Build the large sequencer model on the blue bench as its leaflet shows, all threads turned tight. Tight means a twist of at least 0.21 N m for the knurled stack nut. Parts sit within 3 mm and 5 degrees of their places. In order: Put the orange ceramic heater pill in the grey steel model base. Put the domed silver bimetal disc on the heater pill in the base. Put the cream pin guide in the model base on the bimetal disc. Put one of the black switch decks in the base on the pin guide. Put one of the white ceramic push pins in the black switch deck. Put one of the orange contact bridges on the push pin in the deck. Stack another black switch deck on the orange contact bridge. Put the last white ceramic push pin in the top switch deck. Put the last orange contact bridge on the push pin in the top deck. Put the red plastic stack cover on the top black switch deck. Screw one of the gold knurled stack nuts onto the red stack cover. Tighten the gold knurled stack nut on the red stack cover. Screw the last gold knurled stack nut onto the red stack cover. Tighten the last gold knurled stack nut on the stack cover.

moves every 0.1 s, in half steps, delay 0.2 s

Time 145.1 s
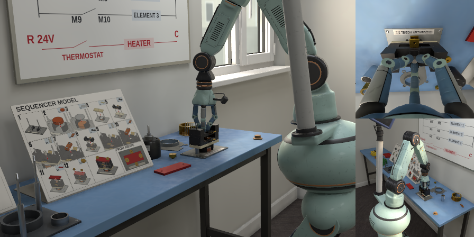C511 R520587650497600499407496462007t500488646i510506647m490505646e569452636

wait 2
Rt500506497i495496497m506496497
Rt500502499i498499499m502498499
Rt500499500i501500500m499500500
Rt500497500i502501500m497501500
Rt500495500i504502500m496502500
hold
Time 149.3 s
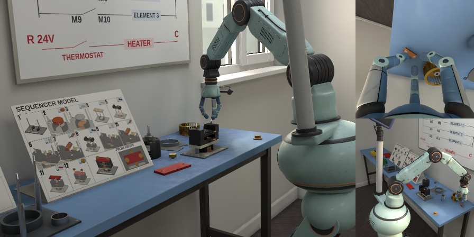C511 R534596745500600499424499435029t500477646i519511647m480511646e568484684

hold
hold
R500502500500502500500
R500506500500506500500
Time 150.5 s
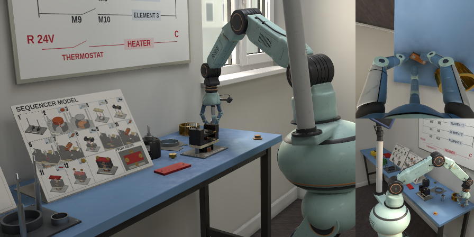C511 R534604747500600500416500445029t500477646i519511647m480511646e567488687

R500512500
R500510500
R500510500
R500510500
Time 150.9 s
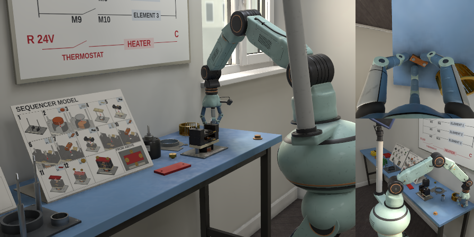C511 R534606747500600500416500446029t500477646i519511647m480511646e567489687

R500510500
R500500500
Ri501500500
hold
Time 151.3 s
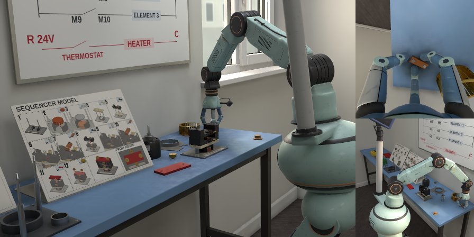C511 R534607747500600500416500446029t500477646i519511646m480511646e566490687

hold
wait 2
R500504500t500505500i496498500m504498500
R500506500
R500508500t500505500i496498500m504498500
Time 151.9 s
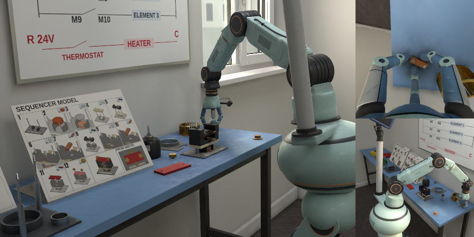C511 R534607747500600500416500445028t500478646i519511646m481511646e566490687

Rt500504500i496498500m504498500
Rt500504500i496498500m504498500
R500508500500500500500t500504500i496498500m504498500
Rt500502499i496498498m504498498
Rt500508496i489494494m511493494
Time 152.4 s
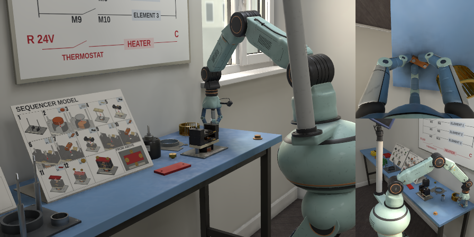C511 R534607747500600500416500445017t500484647i515508647m485509647e566490687

Rt500514493i482490489m518489489
Rt500515492i481490488m519489488
R499506499
R499502499t500513493
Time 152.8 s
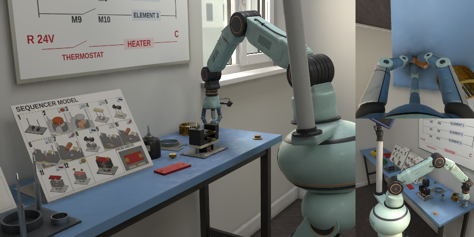C511 R534607747500600500416500445013t500487645i513507645m487507645e566490688

R499498499m518491489
R500494500
R500488500
R500480500
R500472497
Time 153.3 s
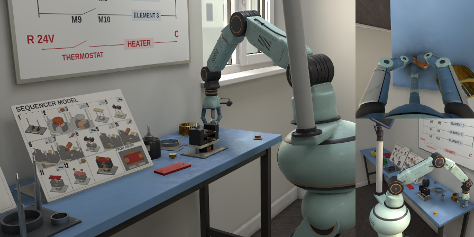C511 R534606747500600500416500445013t500487645i513507645m487507645e566489687

R498460484500506500500
R496448466501516499500
R492440438500526497500
R487442411500534497500
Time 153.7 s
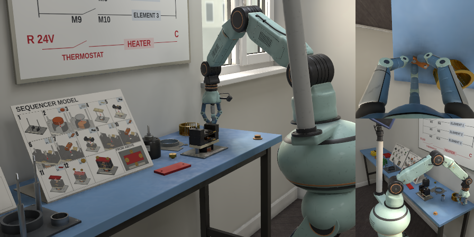C511 R534598744500600501413501450013t500487645i513507645m487507645e567482683

R486448396501542496500
R485454387500548494500i482491489m519492489
R485460384498550496500
R485466387498552496500
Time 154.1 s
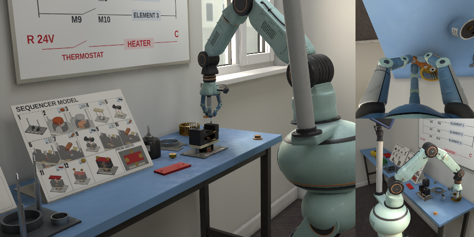C511 R531586722503600502402503479013t500487645i513507645m487507645e568467668

R484466386497556494500
R485468387497554494500
R484470386497552494500
R484472383496552496500
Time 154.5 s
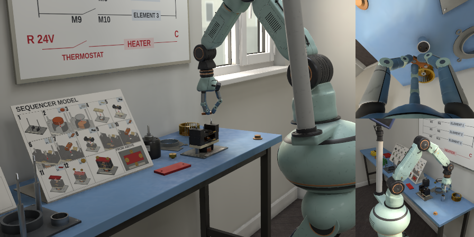C511 R528579698507600500402507519012t500487645i513507645m487507645e570457653

R484474383496548496500
R484476380496544496500
R484486380496534499500
R485500384496524499500
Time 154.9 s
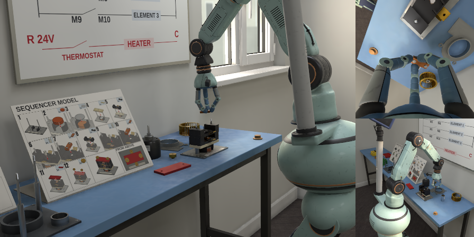C511 R525573672509600496415510552012t500487645i513507645m487507645e574451641

R486522401497514500500
R488542423
R493548455497500500500t500512494i481492489m520493489
R497544480
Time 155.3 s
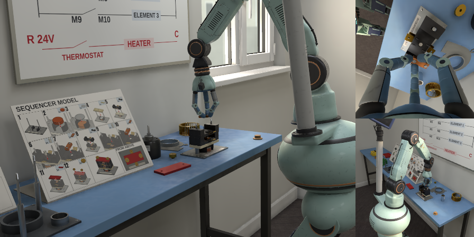C511 R523577650509599494422510562012t500487645i513507645m487507645e572450635

R500526494
hold
R500500500
hold
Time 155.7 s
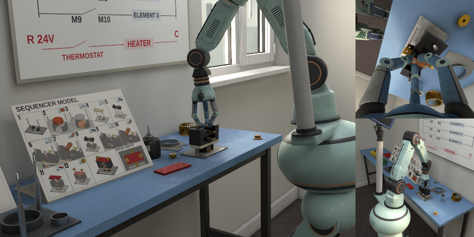C511 R523583648509599493422511561012t500487645i513507645m487508645e568452636

hold
R500504500
R501508499
R503508497500502500500
R501504499
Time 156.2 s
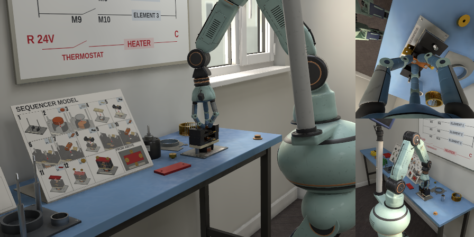C511 R523584648509599493422511561012t500487645i513507645m487508646e568452636

R500502500
R499502499
R500502500
R502502504
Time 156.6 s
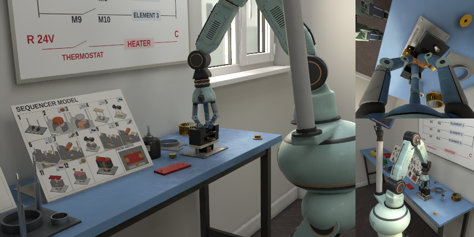C511 R523585647509599493422511562012t500487645i513507645m487508646e567452636

R500502503
R497502500t500511494i480492488m520492488
R497502500
R499504501
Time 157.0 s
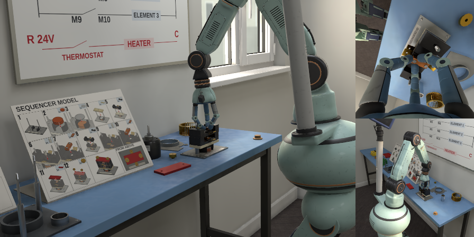C511 R523585648509599493422511562012t500487645i513508645m487508645e567453636

R499506501
R497504497
R500502500
R503500503
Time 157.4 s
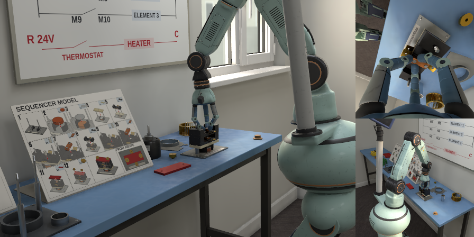C511 R522586648509599493422511562012t500487645i513508645m487508645e566453637

R501500501
R499502499
hold
R500502500
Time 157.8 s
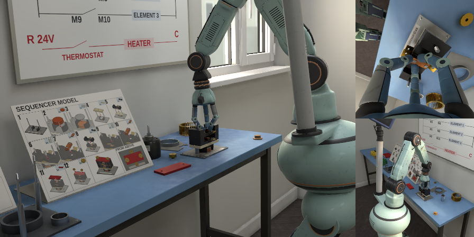C511 R522586648509599493422511562012t500487645i513508645m487508645e566453637

hold
Rt500510495i480493489
hold
hold
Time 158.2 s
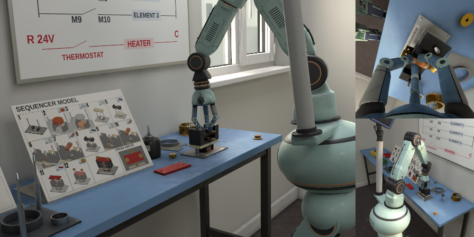C511 R522586648509599493422511562013t500487645i513508645m487508645e566453637

Rt500506497i488496494m512496494
Rt500501500i499500500m501500500
Rt500498500i502501500m498501500
Rt500498500
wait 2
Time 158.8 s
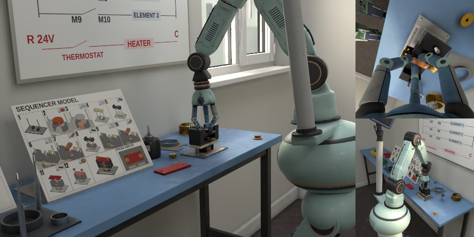C511 R522586648509599493422511562016t500485646i515509646m486508646e566453637

hold
Ri501501500m498501500
R500498500
R500494500
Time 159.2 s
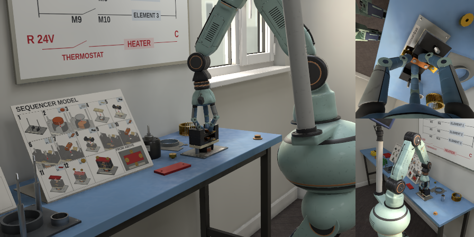C511 R522586648509599493422511562016t500485646i515509645m486508645e566453637

R500490500
R500486500
R500488500t500498500
R500494500t500497501i501500501m499500501
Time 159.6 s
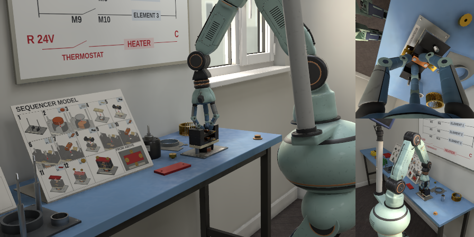C511 R522584648509599493422511562018t500485646i516509645m484509645e567452636

Rt500497501
Rt500498501
Rt500498500
R500494500t500488500i509505500m491505500
R500484500t500477500i519511500m480511500
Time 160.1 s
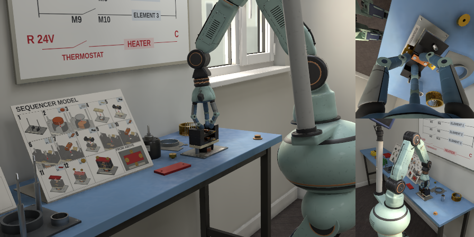C511 R522584648509599493422511562022t500481647i517510646m483510646e568452636

R500474500504500504500t500479500i519511500m481511500
R501464499512500514500t500487500i513508500m487508500
R500454494513494515500
R495440487507482510500
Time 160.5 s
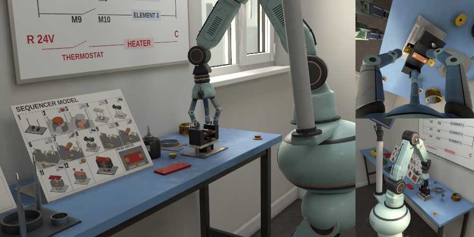C511 R522578648504600497422505562066t500458647i535520647m465520647e574449634

R484446474501468501500
R470472453499460499500
R461502439499452499500
R460524435500446500500
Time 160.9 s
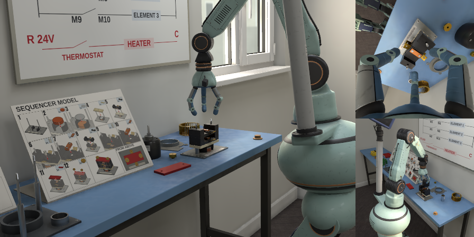C511 R519568642500600500410500544070t500457647i537522647m463522647e581445629

R461536436500442500500
R466542443499442501500
R466544446499442501500
R466546446499442501500
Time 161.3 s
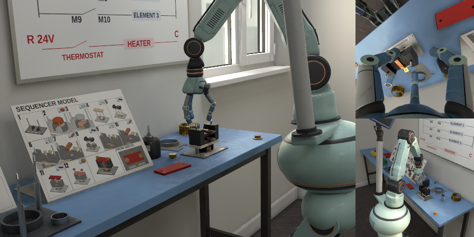C511 R511575628500600501400500503070t500457647i537522647m463522647e571449627

R467548444500442500500
R467548444500442500500
R464552442499444501500
R463558437499448501500
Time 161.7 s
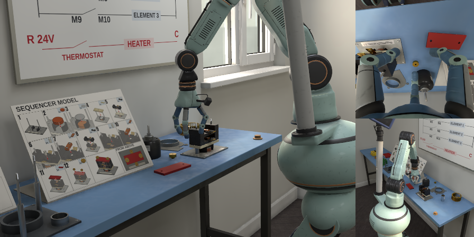C511 R503585616500600501409501459070t500457647i537522647m463522647e558456622

R466558443499456501500
R475550457499470501500
R485534475499484501500
R494516489500494500500
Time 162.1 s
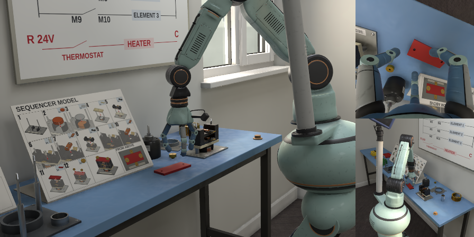C511 R496598603500600500427500431070t500457647i537522647m463522647e547464616

hold
hold
hold
R500514503
R502528504
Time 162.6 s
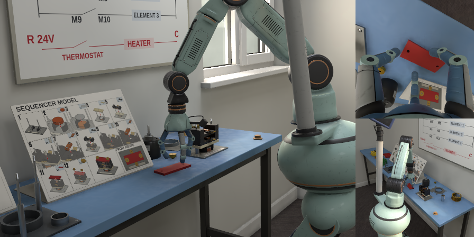C511 R496600603500600501428500430070t500457647i537522647m463522647e545466615

R500532503
R501526501
R500514500
hold
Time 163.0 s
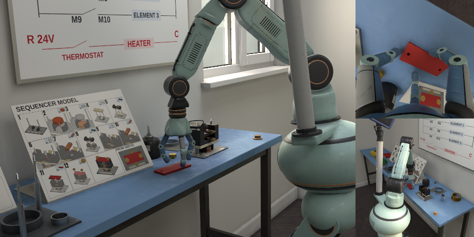C511 R496605603500600500428501430070t500457647i537522647m463522647e541469615

hold
hold
Rt500505500i496497500m504497500
hold
Rt500505500i496497500m504497500
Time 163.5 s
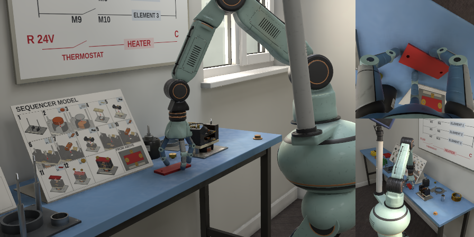C511 R496606603500600500428500430068t500458647i537521647m463521647e541470615

Rt500505500i496498500m504498500
Rt500505500i495498500m504498500
Rt500505500i495498500m504498500
Rt500501500i499500500m501500500
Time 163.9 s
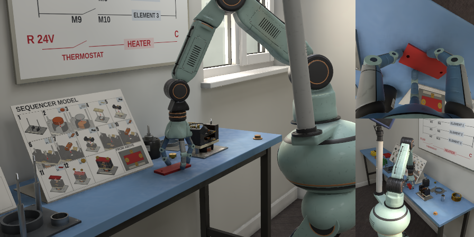C511 R496606603500600500428500430057t500464647i532518647m468518647e541470615

Rt500504499i495497499m505497499
Rt500506498i492495498m508496498
hold
R500502500t500506499i492496498m507496498
Rt500505499i492496498m507496498
Rt500505499i491496498m509496498
